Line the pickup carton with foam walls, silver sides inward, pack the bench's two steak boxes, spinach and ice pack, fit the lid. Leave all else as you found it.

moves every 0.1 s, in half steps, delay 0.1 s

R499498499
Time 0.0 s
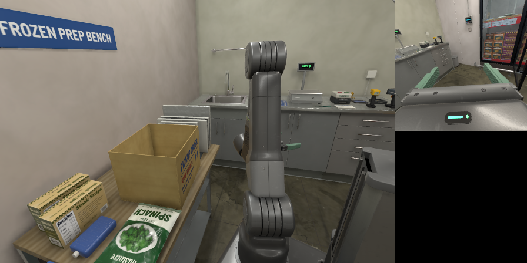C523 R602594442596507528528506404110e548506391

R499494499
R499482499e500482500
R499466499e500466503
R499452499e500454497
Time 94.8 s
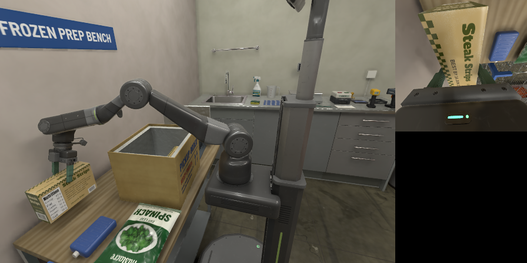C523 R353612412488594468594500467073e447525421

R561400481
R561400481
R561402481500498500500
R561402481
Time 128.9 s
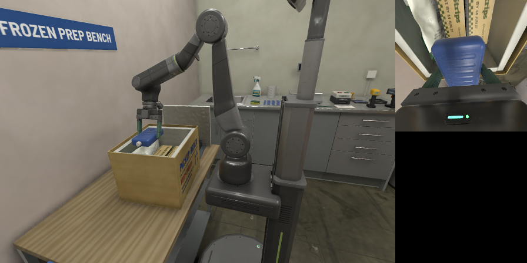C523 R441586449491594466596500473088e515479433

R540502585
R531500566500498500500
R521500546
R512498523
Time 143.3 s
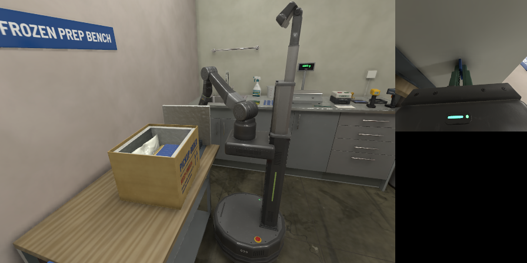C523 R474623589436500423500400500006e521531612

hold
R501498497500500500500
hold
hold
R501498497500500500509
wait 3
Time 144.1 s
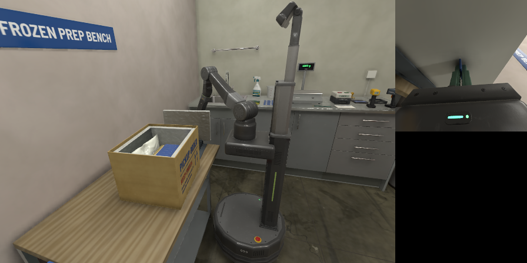C523 R474623589436500423499400500003e521531612

R503498498501500502497
hold
R501498497500500500500
R501498497500500500509
hold
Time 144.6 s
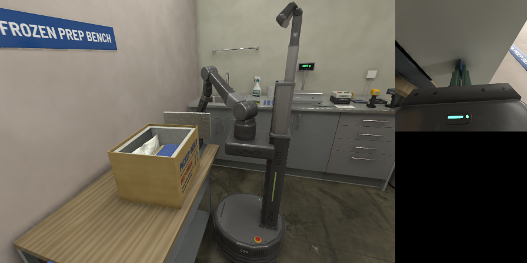C523 R474623589436500423500400500003e521531612

hold
hold
hold
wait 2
R501480497
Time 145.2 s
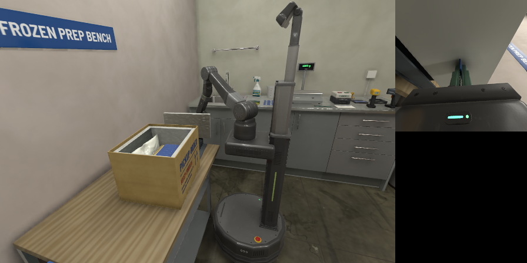C523 R474623589436500423500400500003e521531612

R501458497
R501438497
R501428497
R501426490501498502500
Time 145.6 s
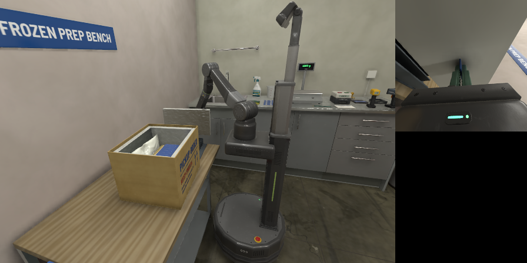C523 R474613589436501423500400499004e523524609

R500430484505494504509
R500444477514488508500
R501458471522480512500
R500462465526478515500
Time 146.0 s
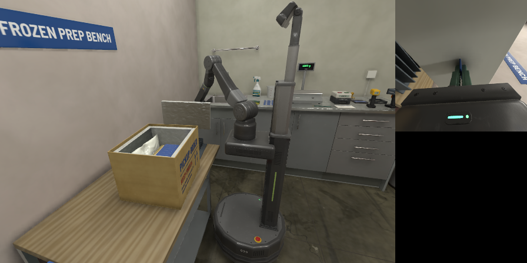C523 R474599584443505418506401490004e527510598

R500462462526478515500
R501460460526476515500
R499462461526476515500
R500462462526478515500
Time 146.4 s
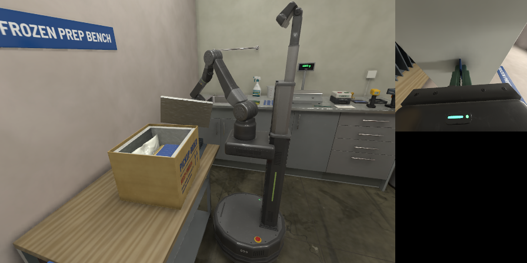C523 R473592578455515412518405475004e527504589

R501462464526478515500
R501462464526476515500
R499462463526476515500
R499464463526478515500
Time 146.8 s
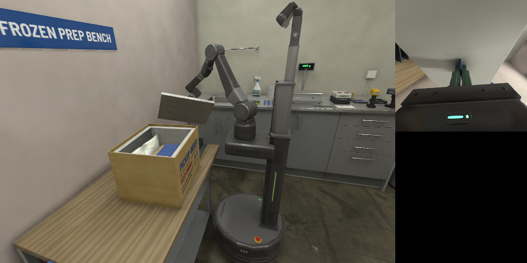C523 R473583569470530409536415461004e530494575

R499464463526478515500
R498466462526478515500
R497468460526478515500
R496470455526478515500
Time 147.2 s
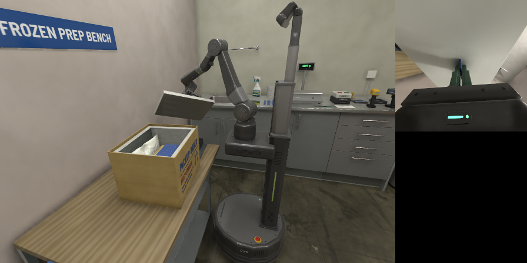C523 R472576561481544412552429453004e534488563

R494472452526478515500
R492476444526478515500
R488480435526478515500
R483486419526478515500
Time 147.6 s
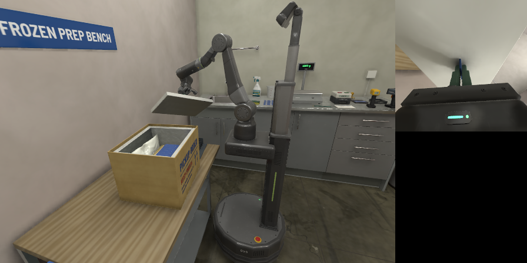C523 R470572552488557419565443450004e538484555

R478494406524480513500
R473502399522482512500
R473508399519482512500
R473510399518484510500
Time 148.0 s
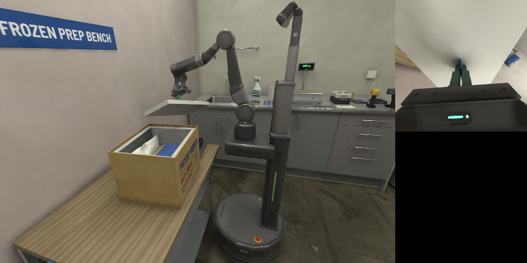C523 R465571531494570429577459452004e543481543

R473510399518484510500
R472510400519484512500
R473510402519484512500
R473508402516484511500
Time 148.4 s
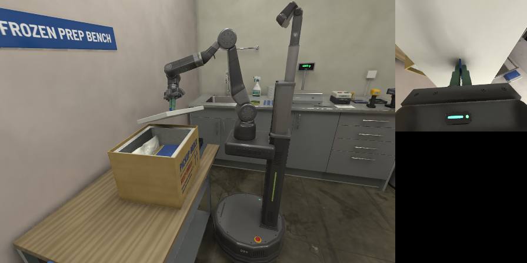C523 R458574507496580441587473458004e541481533

R472508400516484511500
R473510402519484512500
R472510405519484512500
R475508412515486509500
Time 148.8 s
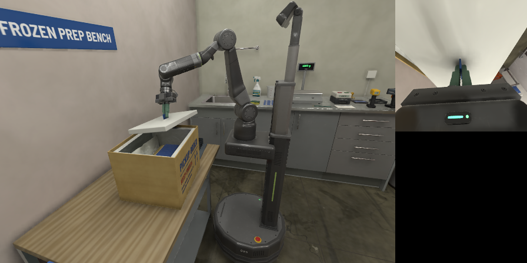C523 R452576488496587451593484465004e538482526

R479508424512488509500
R483506438511490507500
R486502450509492506500
R490500464506494506500
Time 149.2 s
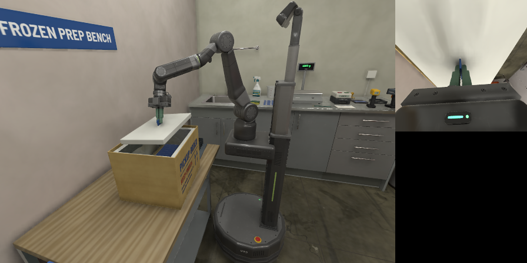C523 R447578471495591460596493473004e532486516

R495500477505496504500
hold
R502498499
hold
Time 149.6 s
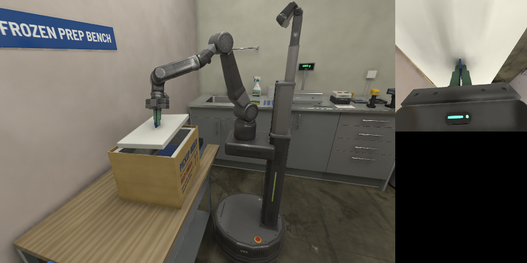C523 R446578467494592462597495475004e531487514

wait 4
R503500505
hold
hold
hold
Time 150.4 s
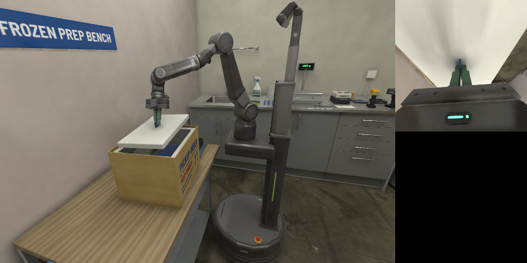C523 R446579468494592462597495475004e531487514

R502510503
R502524503
R501532502
R500530500
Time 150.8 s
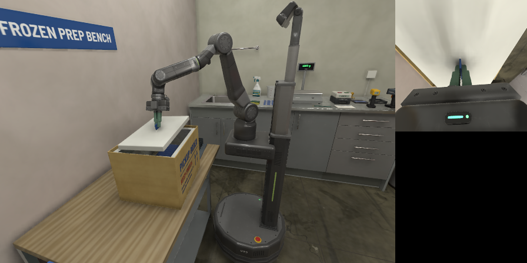C523 R446582468494592462597495475004e530487513

R496520498
R493508497
R496506498499498503500
R500510500497500507500
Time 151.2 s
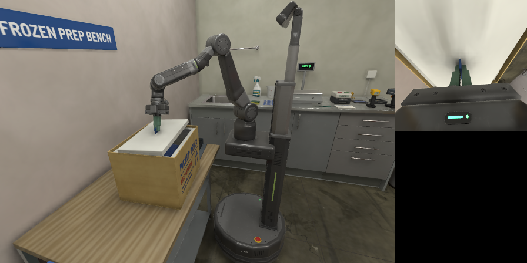C523 R444587467494592462597496475004e528489512

R503514501497500507500
R504514502497500507500
R504514502
R506512501
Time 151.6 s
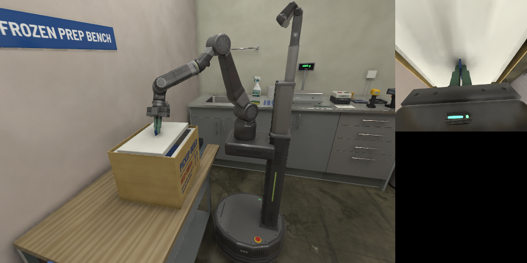C523 R444589467490591460597500475004e528489512

R503512501500500500500
R504512500500500500509
R504512500
hold
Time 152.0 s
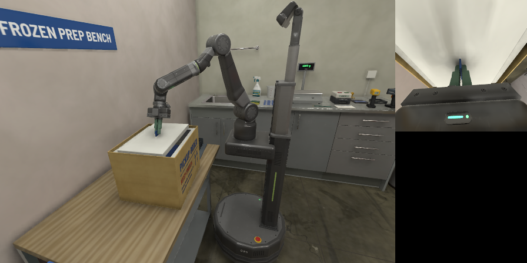C523 R445590467489591459597500475004e528489512

hold
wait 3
R503506501502500499540
R503504501502500499540
R503502501500500500540
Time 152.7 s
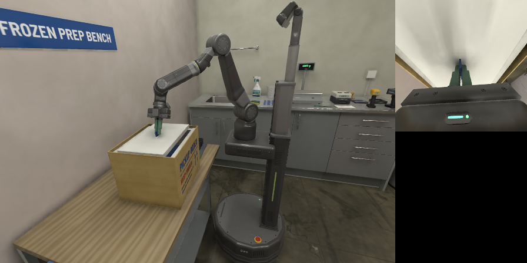C523 R445591467489591459597500475004e528489512

R503500501500500500540
R504496502500500500536
R505492501
R506476510
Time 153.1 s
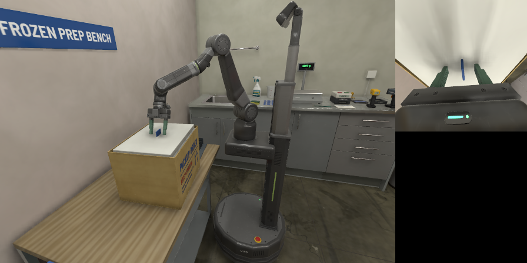C523 R445591467490591459597500475070e528489512

R506454522
R510428536
R513410544
R513406544
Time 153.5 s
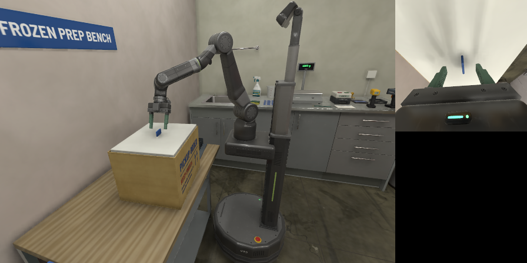C523 R446582471489591459597500475070e533486516

R512416539
R511438529
R507460519
R504480510
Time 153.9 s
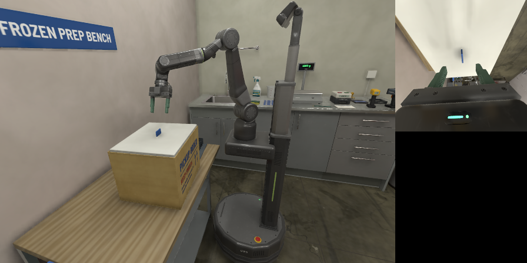C523 R448564480489591459597500475070e542482522

hold
hold
hold
hold
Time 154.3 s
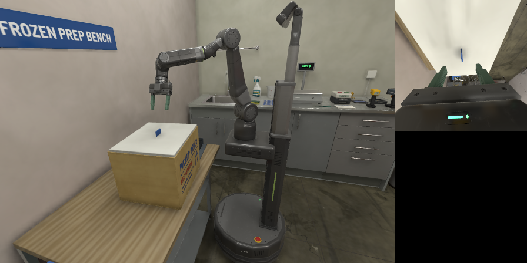C523 R448562481489591459597500475070e542482522

hold
hold
hold
hold
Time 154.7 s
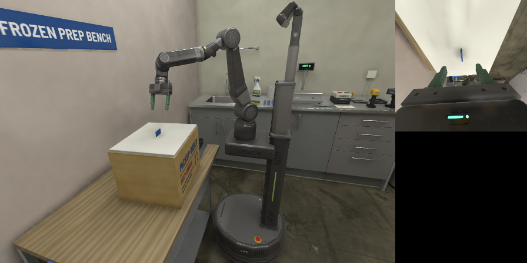C523 R448562480489591459597500475070e542482522

hold
hold
hold
hold
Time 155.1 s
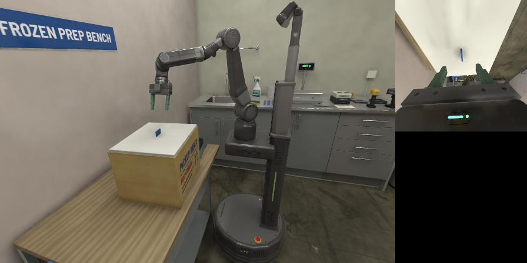C523 R448562480489591459597500475070e542482522

done
